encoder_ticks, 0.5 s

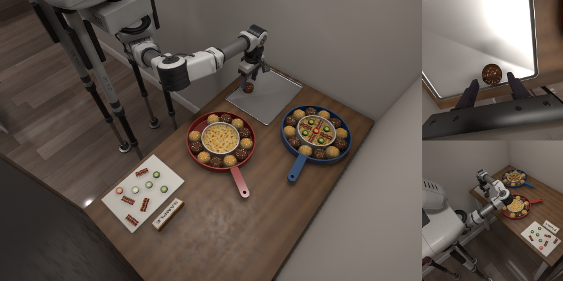R joints 23 109 -90 111 -73 83 90, 623 256 56, 1 0 -100, -5 -100 0, 62. Torso joints 574. Camera 1032 -456 830, -36 40 -84, 75 66 0
2309,3285,1024,3308,1221,2998,3069,62,574

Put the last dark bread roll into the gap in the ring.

2304,3270,999,3312,1197,2979,3075,62,574
